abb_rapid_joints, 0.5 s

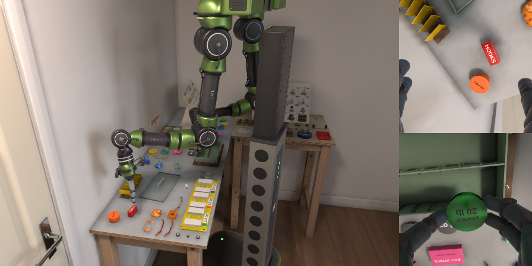R joints -42 -16 103 -36 -105 -66, 300 -107 75, 0 0 -100, -26 97 0, 42, tips 0 -29 145, 12 29 146, -12 29 146. L joints 42 -1 102 -20 -107 -75, 369 467 144, 30 -16 -94, -82 45 -34, 126, tips 0 75 145, 12 -74 147, -12 -74 147. Torso joints 832. Base. Camera -384 1289 893, 40 -81 -42, -90 -44 -1
T_ROB_R: MoveAbsJ [-42.4,-16.3,103.4,-36.4,-104.8,-66.4], vmax, fine, tool0;
T_ROB_R: g_MoveTo 41.5;
T_ROB_R: Set_thumb [0.0,-29.4,144.9];
T_ROB_R: Set_index [11.5,29.1,146.4];
T_ROB_R: Set_middle [-11.5,29.5,146.2];
T_ROB_L: MoveAbsJ [41.8,-0.8,102.0,-19.7,-107.0,-75.3], vmax, fine, tool0;
T_ROB_L: g_MoveTo 126.1;
T_ROB_L: Set_thumb [0.0,75.2,145.4];
T_ROB_L: Set_index [11.5,-74.1,146.5];
T_ROB_L: Set_middle [-11.5,-74.1,146.5];
Set_torso [831.9];
Set_base [0.0,0.0,0.0];

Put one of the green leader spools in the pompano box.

T_ROB_R: MoveAbsJ [-43.5,-18.9,103.5,-35.6,-103.6,-64.1], vmax, fine, tool0;
T_ROB_R: g_MoveTo 26.9;
T_ROB_R: Set_thumb [0.0,-19.1,142.7];
T_ROB_R: Set_index [11.5,20.4,144.3];
T_ROB_R: Set_middle [-11.5,21.0,144.7];
T_ROB_L: MoveAbsJ [41.7,-0.8,102.0,-19.8,-107.0,-75.2], vmax, fine, tool0;
Set_base [0.1,0.0,0.0];
